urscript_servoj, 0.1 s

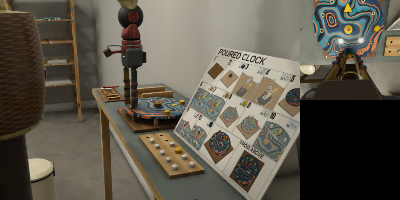R joints 3 30 49 92 1 9 -3, 481 -20 78, 0 0 -100, -1 -100 0, 28. Torso joints 472. Base. Camera 200 -1029 369, 31 91 -27, 95 -32 -1
servoj([0.0487, 0.5246, 0.8505, 1.6090, 0.0134, 0.1518, -0.0496])
rq_move(201)
set_torso([0.472])
set_base([0.000, 0.000, 0.0000])

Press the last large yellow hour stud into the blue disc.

servoj([0.1065, 0.4928, 0.8361, 1.6260, 0.0092, 0.1825, -0.1032])
rq_move(195)
set_base([0.000, 0.000, 0.0002])
